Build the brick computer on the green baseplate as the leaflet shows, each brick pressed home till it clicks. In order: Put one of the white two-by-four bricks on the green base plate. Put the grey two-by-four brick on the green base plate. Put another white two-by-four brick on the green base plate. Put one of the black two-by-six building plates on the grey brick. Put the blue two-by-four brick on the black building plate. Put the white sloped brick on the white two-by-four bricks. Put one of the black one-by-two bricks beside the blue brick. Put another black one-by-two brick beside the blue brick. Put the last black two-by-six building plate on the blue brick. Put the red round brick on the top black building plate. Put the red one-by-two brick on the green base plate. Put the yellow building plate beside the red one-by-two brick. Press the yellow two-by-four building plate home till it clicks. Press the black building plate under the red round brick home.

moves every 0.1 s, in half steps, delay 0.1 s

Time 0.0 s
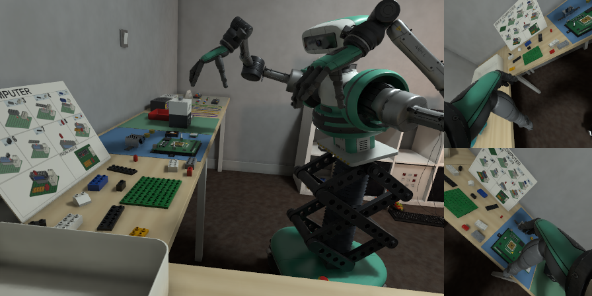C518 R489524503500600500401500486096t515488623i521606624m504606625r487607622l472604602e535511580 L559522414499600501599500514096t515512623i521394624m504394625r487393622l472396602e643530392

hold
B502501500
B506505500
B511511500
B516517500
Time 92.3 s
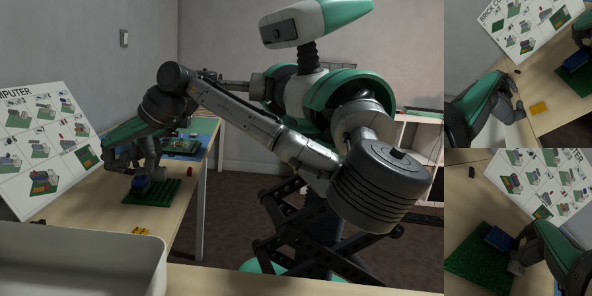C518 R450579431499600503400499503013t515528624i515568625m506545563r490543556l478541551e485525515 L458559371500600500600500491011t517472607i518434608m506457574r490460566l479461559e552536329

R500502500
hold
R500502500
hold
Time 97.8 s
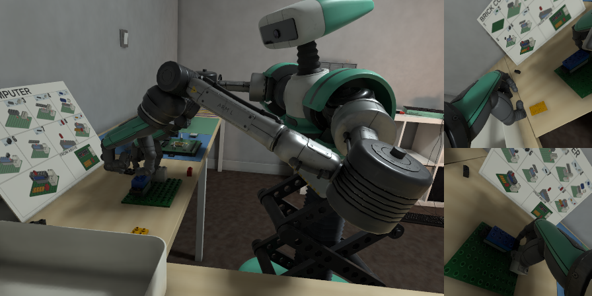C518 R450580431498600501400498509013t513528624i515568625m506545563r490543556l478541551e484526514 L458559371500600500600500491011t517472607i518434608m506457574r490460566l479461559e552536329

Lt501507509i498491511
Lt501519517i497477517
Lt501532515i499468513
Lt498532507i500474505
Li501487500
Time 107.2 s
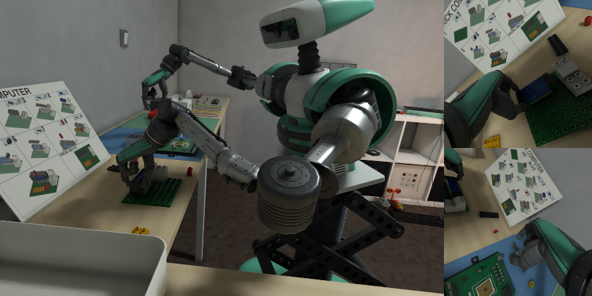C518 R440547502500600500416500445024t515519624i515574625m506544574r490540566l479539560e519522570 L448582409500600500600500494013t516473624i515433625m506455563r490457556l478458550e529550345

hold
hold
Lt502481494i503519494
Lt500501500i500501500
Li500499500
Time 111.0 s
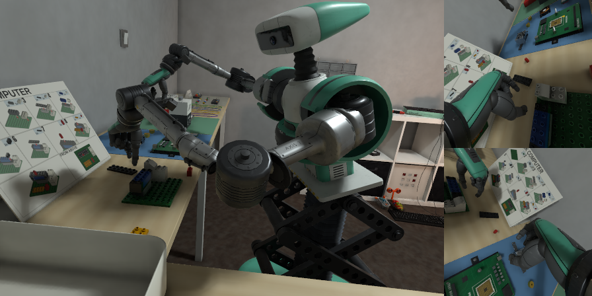C518 R440547502500600500416500445024t515519624i515574625m506544574r490540566l479539560e518526570 L438573432500600503556503417023t515480625i515426625m506457574r490460566l479461559e512550360

Re480540495 Le478532494
R500496500e478542494 Le475534495
Re478540494 L501498498e477532496
R500498500e478538494 Le479530497
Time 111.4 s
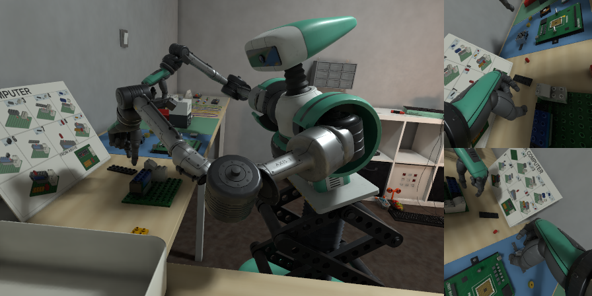C518 R439546502500600500416500445024t515519624i515574625m506544574r490540566l479539560e514534569 L438573432500600503556503418023t515480625i515426625m506457574r490460566l479461559e508557359

Re481532494 Le479526500
R502500501e482526495 L502500501e481522501
R500502500e489520496 L500502500498500499500e487516499
Re492512498 Le493508501
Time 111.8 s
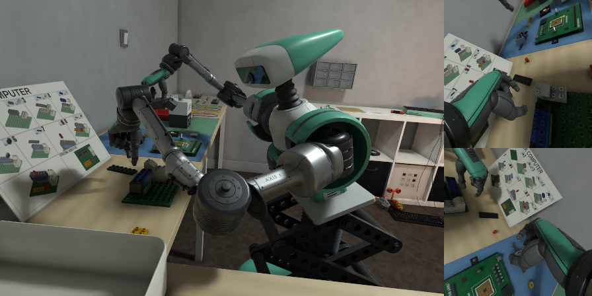C518 R439546502500600500416500445024t515519624i515574625m506544574r490540566l479539560e510541568 L438573432500600503556503418023t515480625i515426625m506457574r490460566l479461559e504563358

hold
hold
hold
hold
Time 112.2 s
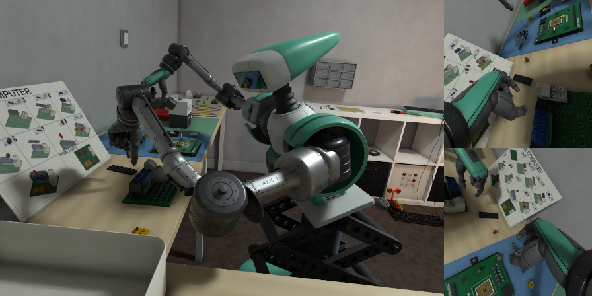C518 R439546502500600500416500445024t515519624i515574625m506544574r490540566l479539560e509543567 L438573432500600502556502417023t515480625i515426625m506457574r490460566l479461559e503563358

hold
Lt500501500i500499501
Lt499507501i499492502
Lt499518501i499481501
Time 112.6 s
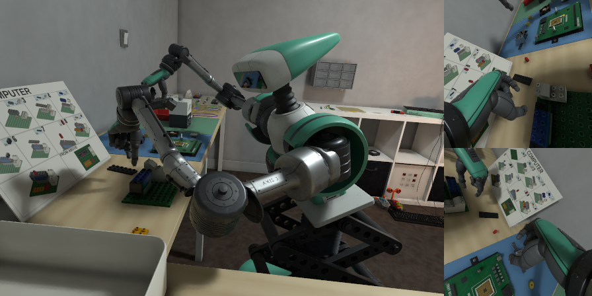C518 R439547502500600500416500445024t515519624i515574625m506544574r490540566l479539560e509543567 L438573432500600502556502417024t515480625i515425626m506457574r490460566l479461559e503564358

Lt500527499i500474498
Lt500525497i501477496
Li501487497
hold
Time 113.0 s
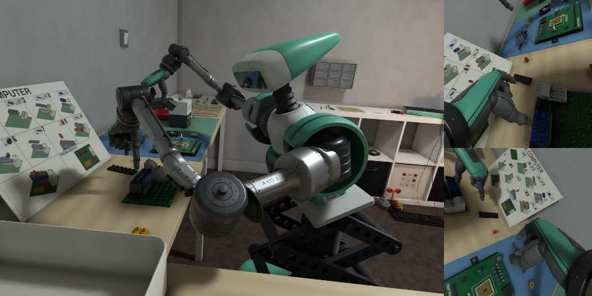C518 R439547502500600500416500445024t515519624i515574625m506544574r490540566l479539560e509543567 L438573432500600502556502417066t515508624i515397624m506456574r490460566l479461559e503564358

hold
hold
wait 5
L493502521502514501500t500490502i500510502
L484506539502528501500t500485502i500516502
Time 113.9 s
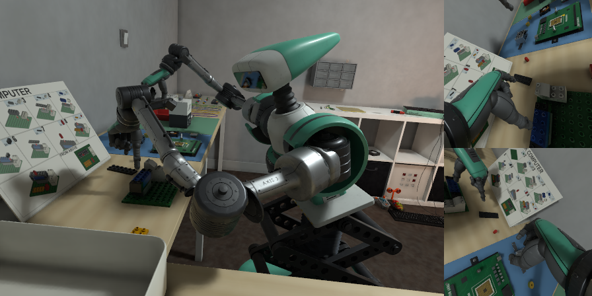C518 R439547502500600500416500445024t515519624i515574625m506544574r490540566l479539560e509543567 L438574432500600502556502417071t515512623i515395624m506456574r490460566l479461559e503564358

L482508547500536500500t501484498i500516496
L482508545499538502500t500488493i500512491
L483506541501538503500t500490487i500511484
L484506539502538501500t501490485i501511487
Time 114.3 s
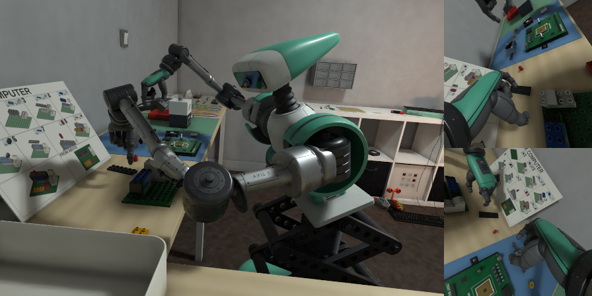C518 R439547502500600500416500445024t515519624i515574625m506544574r490540566l479539560e509543567 L433575442500600503532502405041t515492620i515416619m506456574r490460566l479461559e497563368

L484508537502538501500t501490489i501510492
L485512535502538501500t502487494i502510497
L487518532502538501500t501490498i501506499
L488524533502538501500t501491499i501505500
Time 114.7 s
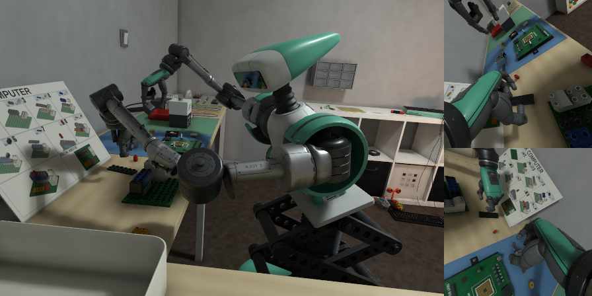C518 R439547502500600500416500445024t515519624i515574625m506544574r490540566l479539560e509543567 L430578450501600504504504400021t517479607i517429608m506456574r490460566l479461559e493560381

L489532528502538501500t500499500i500502500
L492538523501538503500t500498498i501508497m500500498r500500498l500499499e494474563
L496544516501532503500t500503500i500502500m500500501r500500501l500500501e498478552
L496542507502524501500t500498500m500500501r500500501l500500501e501484542
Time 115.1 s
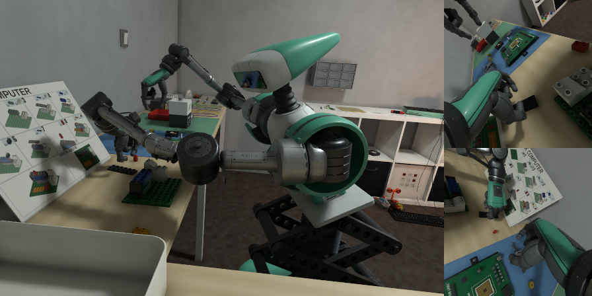C518 R439547502500600500416500445024t515519624i515574625m506544574r490540566l479539560e509543567 L428585455501600504476504403012t517474606i518435606m506456573r490460565l478461559e491556395

L499528502500514500500t501494499i501505499m500500499r500500499l501500500
Lt500499500i500500501m499500500r500499500l501500500
Lt500498499i500502499m499500500r500500499
Lt500501501i499497501m500500501r500500501
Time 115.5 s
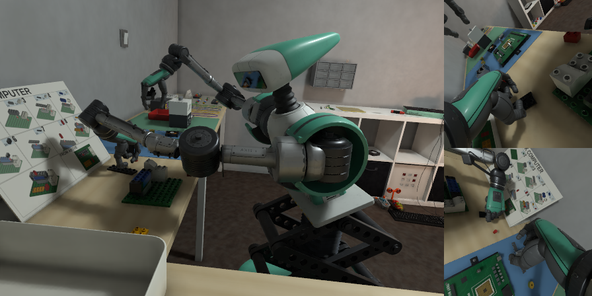C518 R439547502500600500416500445024t515519624i515574625m506544574r490540566l479539560e509543567 L427590456502600504468504405009t517471606i518437607m506457573r490460565l479461559e491554401

hold
L495502493500496500500
L489504487500494500500
L489510487
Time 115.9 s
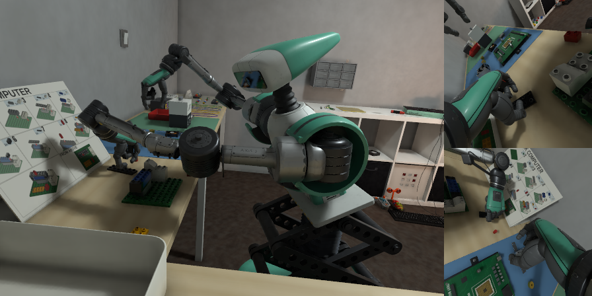C518 R439547502500600500416500445024t515519624i515574625m506544574r490540566l479539560e509543568 L427590455501600504470504405010t518471606i517435608m506457574r490460566l479461560e491554401

L493514492500498500500e499498497
L498518496e499500493
L498518499e501504494
L500510500e500504496
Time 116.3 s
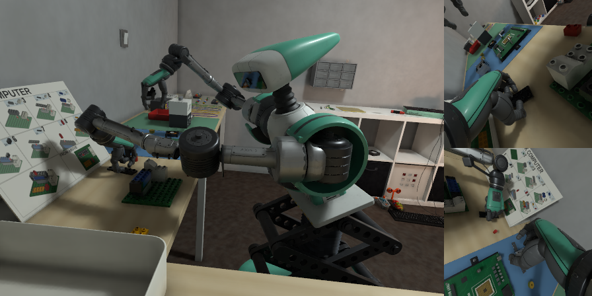C518 R439547502500600500416500445024t515519624i515574625m506544574r490540566l479539560e509543567 L425593453501600504471504404010t518471606i517435608m506457574r490460566l479461560e491554401

Le501502498
Lt500501501
Li500499500
Lt500498501i500502500
Lt500496501i500505501
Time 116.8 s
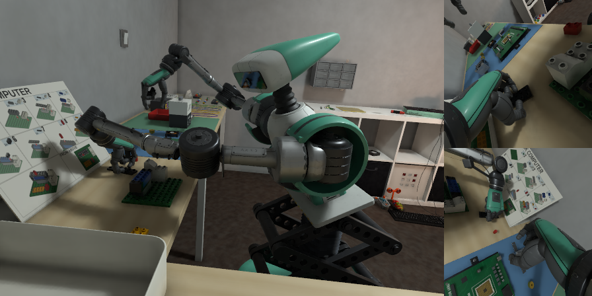C518 R439547502500600500416500445024t515519624i515574625m506544574r490540566l479539560e509543567 L425594453501600504471504404010t517471606i518435607m506457574r490460566l479461560e491554400

hold
Lt500499500i500501499
Lt501496498i501504497m500500499r500500498l500499499
Lt501492496i502507495m500500497r500500497l500500497
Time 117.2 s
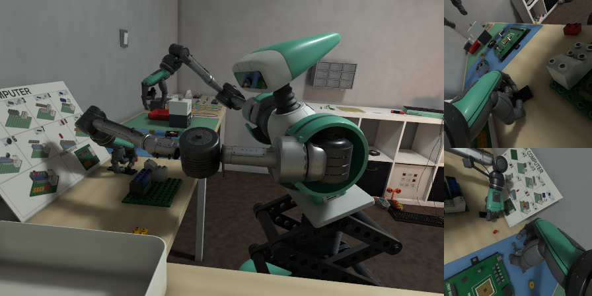C518 R439547502500600500416500445024t515519624i515574625m506544574r490540566l479539560e509543567 L425594453501600504471504404008t517470606i518436608m506457574r490460566l479461560e491554400

L500500500500498500500t501491497i502509496
L500482500500490500500t501491497m500500497r500500497l501500497
L503462499500480500500t501493497i501508497m500500497r500500497
L505452496500472500500t500495498i500505498m500500497l501499498e503492437
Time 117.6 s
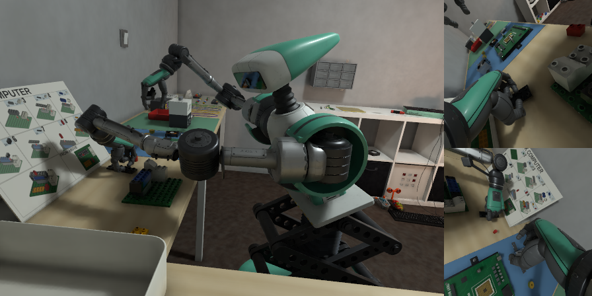C518 R439547502500600500416500445024t515519624i515574625m506544574r490540566l479539560e509543567 L425592453501600504476504403007t518469606i518437608m506457570r490460562l479461556e491554398

L508454491500466500500t500497498i500504498m500500497r500500497l500500498
L509460489500462500500m500500497l500500498
L510466487500460500500m500500497r500499497l500500498
L512470486502460501500m500500497l500499498
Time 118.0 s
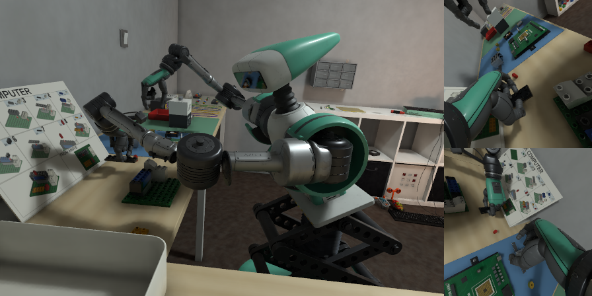C518 R439547502500600500416500445024t515519624i515574625m506544574r490540566l479539560e509543567 L426583451500600504501504400007t517469606i518437608m506456566r490460559l479461554e492553384

L514472483502462501500t501495498m500499498
L515476481501462498500i501505498m500499498r500499499l500499499e517488445
L516480479501462498500t501493497i501506497r500499499l500499499e518484448
L516484479500462500500i501507497m500499499
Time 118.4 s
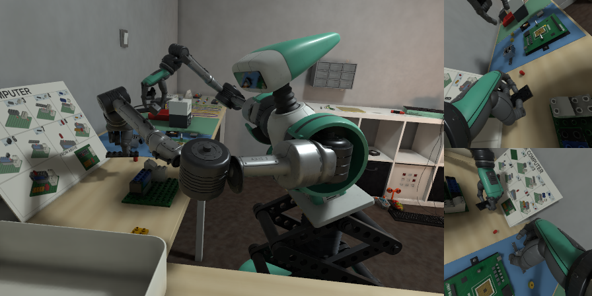C518 R439547502500600500416500445024t515519624i515574625m506544574r490540566l479539560e509543567 L429577448498600505530505405007t518469606i518437608m506456564r490459557l478459552e495552372

L517488478498462499500t501491496i502508496r499499499l500499499
L518490476498462499500
L520492477500460500500t501490496i502509496r499499499
L520494477500460500500r500499499
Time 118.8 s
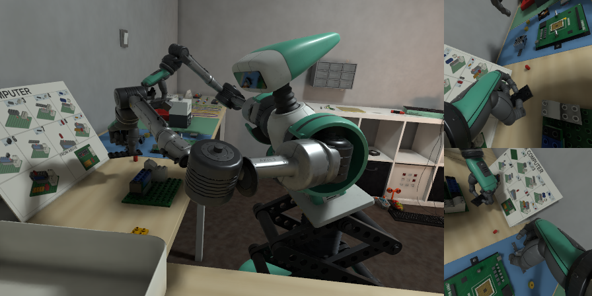C518 R439547502500600500416500445024t515519624i515574625m506544574r490540566l479539560e509543567 L433575443497600503555504417008t518469606i518437608m506455563r490458556l478458551e499549362

L518496476500462500500
L518498476500462500500e521482471
L518498476500462500500
L519498474498462499500
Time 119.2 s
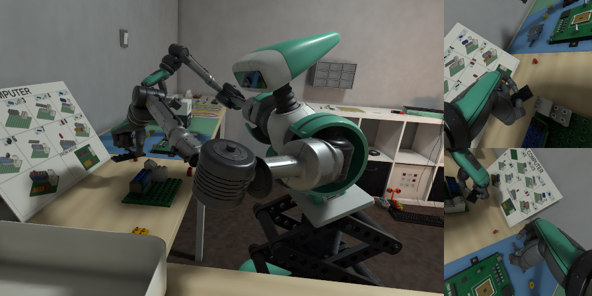C518 R439547502500600500416500445024t515519624i515574625m506544574r490540566l479539560e509542568 L437574438496600503577505436007t518468607i518437608m506455563r490457556l478458551e504546355

L519500474499460497500
L521500475500460500500
L522500473500462500500
L523498472500462500500
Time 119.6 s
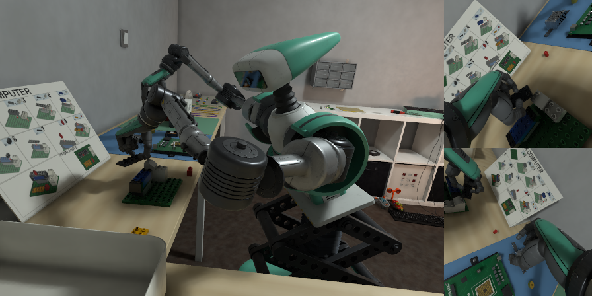C518 R439547502500600500416500445024t515519624i515574625m506544574r490540566l479539560e509542568 L442574432495600502592505461007t518469607i518437608m506455563r490457556l478458551e508544350

L523498467498462499500e511486488
L526498466498462499500e514480487
L527502465498464499500e514486487
L520516477500476500500t500491496i501509496
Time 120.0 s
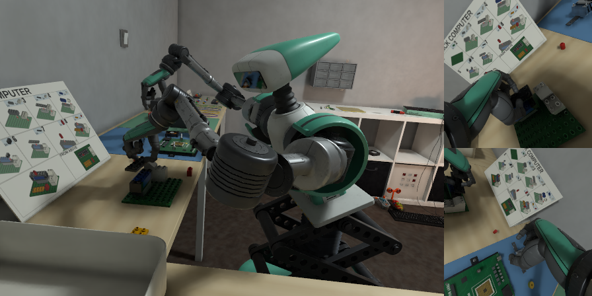C518 R439547502500600500416500445024t515519624i515574625m506544574r490540566l479539560e509543568 L447574426495600501599505488007t518469607i518437608m506455563r490457556l478458551e511541347

L509532489500488500500t501492496i501508496
L502526497t501493497i501507497
Lt500496498i500505498
Li501505498
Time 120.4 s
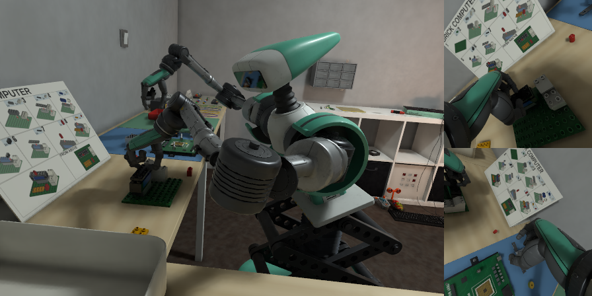C518 R439547502500600500416500445024t515519624i515574625m506544574r490540566l479539560e509542568 L449579423495600500600505496007t518469607i518437608m506455563r490457556l478458551e512542346

Lr500500501
hold
hold
L498500499501504498500
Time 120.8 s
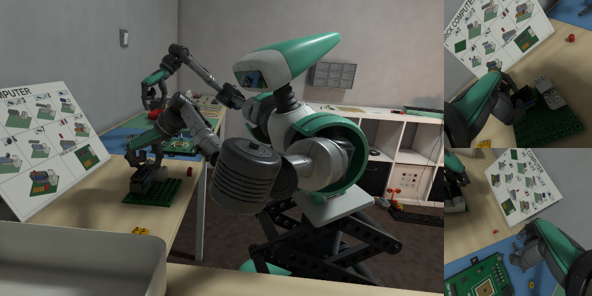C518 R439547502500600500416500445024t515519624i515574625m506544574r490540566l479539560e509542568 L449579423495600500600505496008t518469607i518437608m506455563r490457556l478458551e512542346

L498502499504506498500
hold
L500502500500502500500
L500504500500502500500
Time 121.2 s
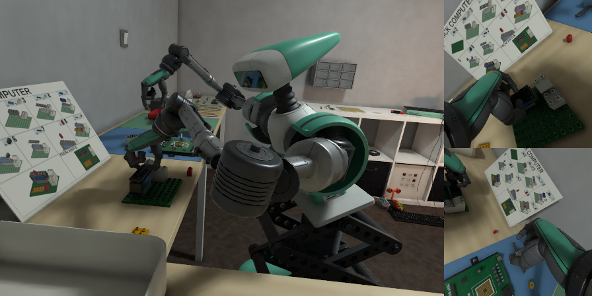C518 R439547502500600500416500445024t515519624i515574625m506544574r490540566l479539560e509542568 L449579423496600502600504493008t518469607i518437608m506455563r490457557l478458551e513543345

L500506500
hold
Lt500495498m500500501l500500501
Lt501494497i501506497
Lt501493497i501507497r500500499
Lt501491496i501508496m500500499l501500500
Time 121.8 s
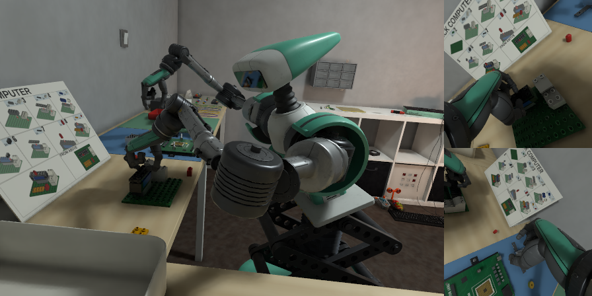C518 R439547502500600500416500445024t515519624i515574625m506544574r490540566l479539560e509542568 L449580423496600502600504492008t518469606i518437608m506455564r490457557l478458551e513544345

L503502499500498500500i502509496
Lt501490496
Lt501491496
L502502501499500502500t500490495
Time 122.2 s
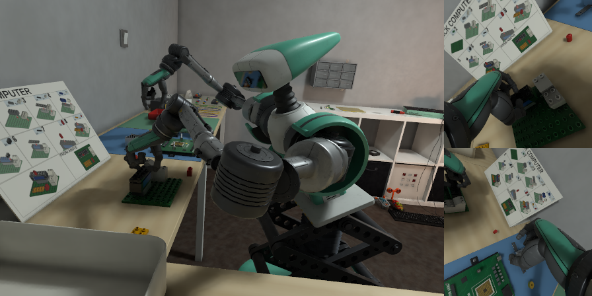C518 R439547502500600500416500445024t515519624i515574625m506544574r490540566l479539560e509542568 L449580423496600502600504493007t518469606i518437608m506455563r490457556l478458551e513544345

hold
L500502500
Li501510495
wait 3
L500512500498500495500
L500524500500500488500
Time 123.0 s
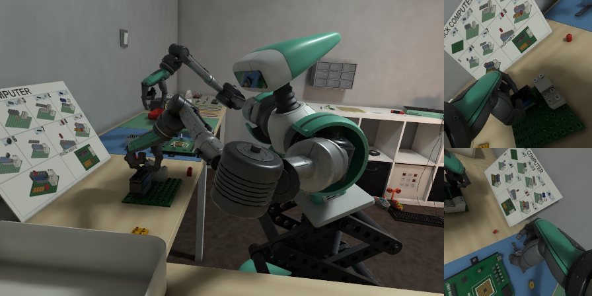C518 R439547502500600500416500445024t515519624i515574625m506544574r490540566l479539560e509542568 L449580423495600502600505493007t517469606i518437608m506455563r490457556l478458551e513544345

L500532500498500487500
L498538499497500489500
L500536500499500497500
L500536500500500504500
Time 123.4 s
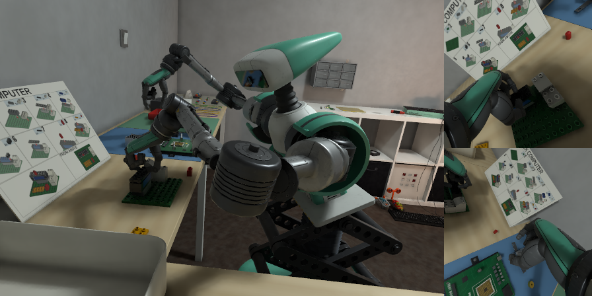C518 R440547502500600500416500445024t515519624i515574625m506544574r490540566l479539560e509542568 L449581423501600501600499493008t518469605i518436606m506455563r490457556l478458551e512544346

L500536500499500511500
L500532500501500510500t501491498
L500518500501500503500
L498504499499500493500
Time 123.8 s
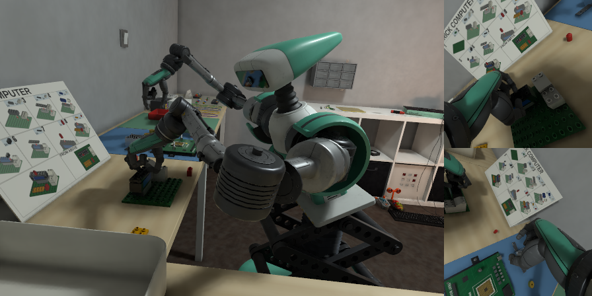C518 R440547502500600500416500445024t515519624i515574625m506544574r490540566l479539560e509542568 L449581423492600502599508494008t517468604i518436607m506455563r490457556l478458551e513545344

L497500501e497486505
Le498490503
L500502500498500499500
hold
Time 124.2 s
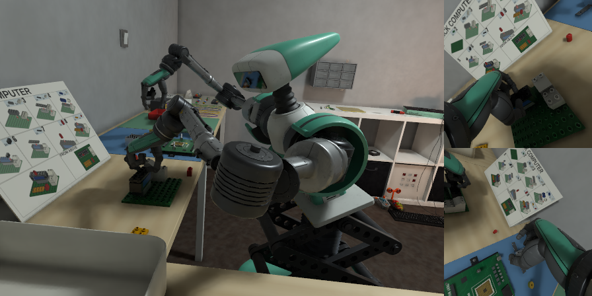C518 R439547502500600500416500445024t515519624i515574625m506544574r490540566l479539560e509543568 L449581423495600502600505494007t517469605i518437608m506455563r490457556l478458551e513544345

L500504500
R500500500 Lt501493497i501507496
Lt500498499i500503499
Lt500501500i500499500
Lt500502500
Li500498500
Lt500502500
hold
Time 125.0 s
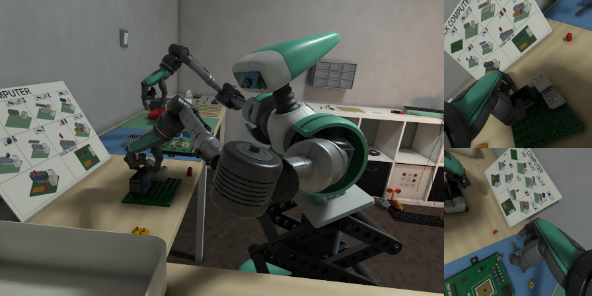C518 R439547502500600500416500445024t515519624i515574625m506544574r490540566l479539560e509543567 L449581423496600501600504494009t517470605i518436607m506455563r490457556l478458551e512544345

L500494500
L500488500t500501501i499498501
L500488500m500500501r500500501l500500501
Lm500501505r500501502l500502503
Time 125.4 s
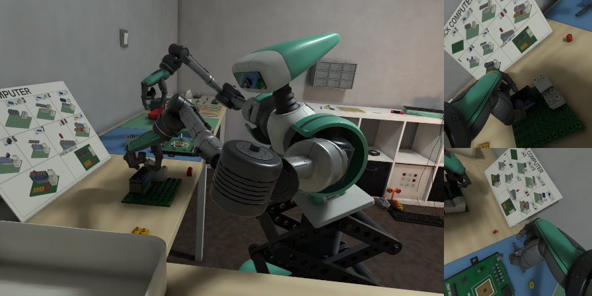C518 R439547502500600500416500445024t515519624i515574625m506544574r490540566l479539560e509543567 L449579423496600501600504494011t517471606i517434608m506455563r490457556l478458551e512543345

Lm500502507r500502506l500501503
Li500501500m500502508r500501504l501502505
L500500496t500498501i500503500m500500507r500501507l501501506
L497496469500498500500t500498500i500502499r500501505
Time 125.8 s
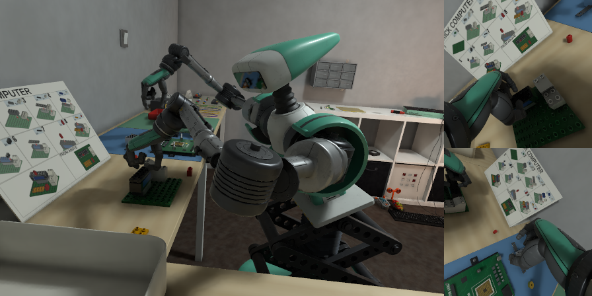C518 R439547502500600500416500445024t515519624i515574625m506544574r490540566l479539560e509543567 L449579423496600501600504494010t517471606i517434608m506457571r490459561l479460556e512543345

L494496446498496499500t501495499i501505498m500499500r500501502l500500501
L495502456t500500499i500501500m500500501r500500501l500500501
L498512483t500498499i500504499m500501500r500500499l500500499
L500520500499500497500t500501501i500500501m500500502r500500501l500500501
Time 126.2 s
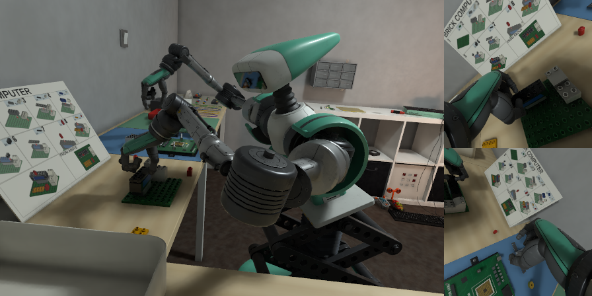C518 R439547502500600500416500445024t515519624i515574625m506544574r490540566l479539560e509543567 L448579415496600501600504495006t518468605i518438607m506456573r490460565l479461559e517544341

L499526502500500496500t500499500i500502499m500500501
L499536502499500493500t501497500i501504499m500500498r500500498l500500498
L499544502499500493500t501496500i501505499m500500497r500500497l501500497
L501540503499500493500m500500497
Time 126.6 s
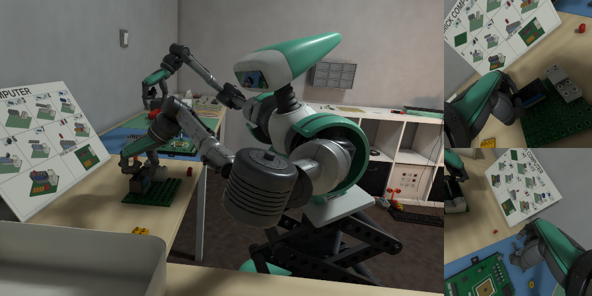C518 R440546502500600500416500445024t515519624i515574625m506544574r490540566l479539560e509543567 L448581415497600501600503496002t518466602i518439605m506457573r490460564l478461558e517545341

L502536501498500495500m500500497r500500497l501499498
L503520502498502499500m500500497r500500497l501499498e500500500
L503504502500502504500e506492497
L503502502t499501503i500503501m500500497r500500497l500500498e504498498
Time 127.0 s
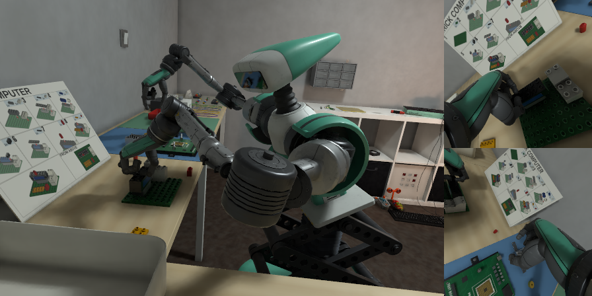C518 R440547502500600500416500445024t515519624i515574625m506544574r490540566l479539560e509543567 L448581415497600501600503496000t518464602i519440605m506457569r490460561l479460555e516545341

Li500501501m500500497l500500498
Lt499502502i499499501m500500497r500499498
Lt500503503i500498501m500499499l500499499
L502504501t500503503m500499501r499499501l500500501
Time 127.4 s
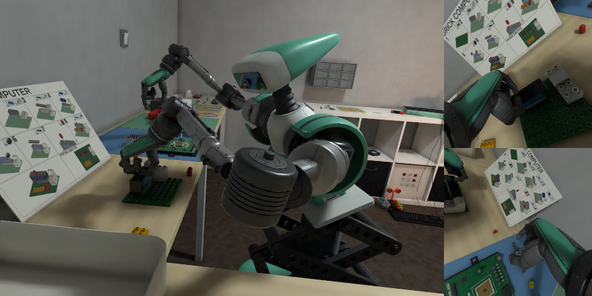C518 R439547502500600500416500445024t515519624i515574625m506544574r490540566l479539560e508543567 L448580415496600501600504496000t518463603i519442606m507457565r490459558l479460553e517544341

Lt500504503i500497502m500500503
Lt499506503i499496501m500500506r500500502l501501504
Lt500507503i499496502m500500507r500501505l500501504
Lt500507503i499496501m500500506r500500504
Lt500506503i499497501m500500502r500500504
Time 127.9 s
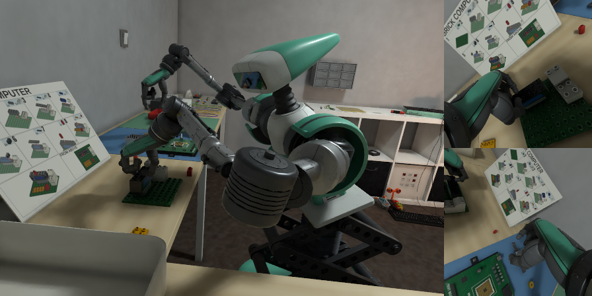C518 R439547502500600500416500445024t515519624i515574625m506544574r490540566l479539560e509543567 L448580415496600501600504495003t517466604i518438607m507456571r490459561l479460556e517544341

L500504500t500506503m500500501r500500502l500500502
L502490501498504499500r500500502
L502476501498512499500t500505503
L499468502500520500500i500501500r500500501l501500501
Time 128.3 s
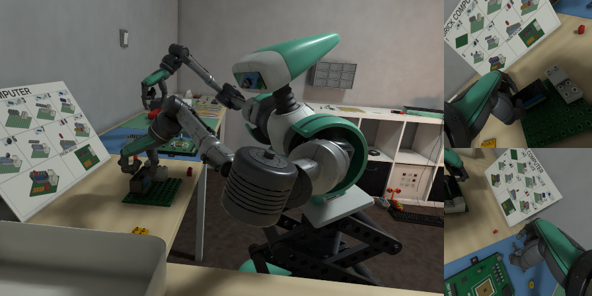C518 R439547502500600500416500445024t515519624i515574625m506544574r490540566l479539560e509543567 L448580415496600501600504494010t518471606i517435608m507456574r490460565l478461559e517544341

L498472503500528500500t500499500
L498478508500532500500t500498499
L498484512499532497500
L496490519499530497500t500498499
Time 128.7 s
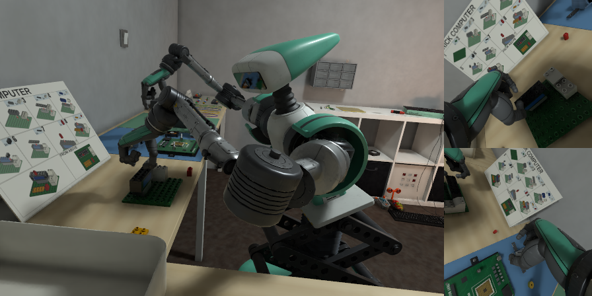C518 R439547502500600500416500445024t515519624i515574625m506544574r490540566l479539560e509543567 L448574416496600501597504476010t518472607i518436608m507456574r490460566l479461560e518543340

L494496522500526500500e489498512
L496500516500516500500e494496506
hold
L500500500
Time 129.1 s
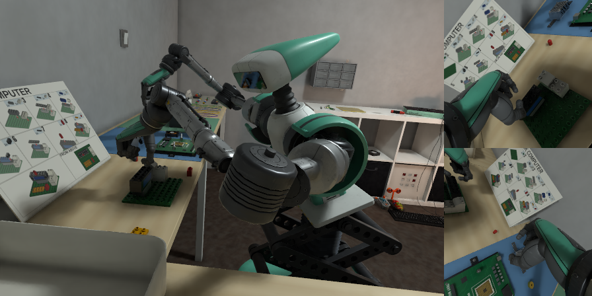C518 R439547502500600500416500445024t515519624i515574625m506544574r490540566l479539560e509543567 L446572420498600501591502458009t518470606i518436608m507456574r490460566l479461560e516543341

hold
hold
Lt500503504i499496506
Lt500514514i497483515
Lt501529518i496468516
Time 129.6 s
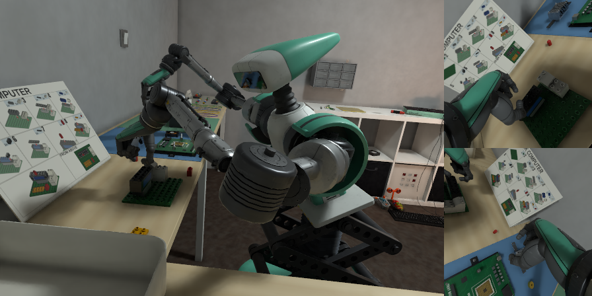C518 R439547502500600500416500445024t515519624i515574625m506544574r490540566l479539560e509543567 L446572420498600501591502458012t518472609i517433612m507456574r490460566l479461560e516543341

Lt499532513i499465508
Lt499527504
Lt497514499
Lt498507498
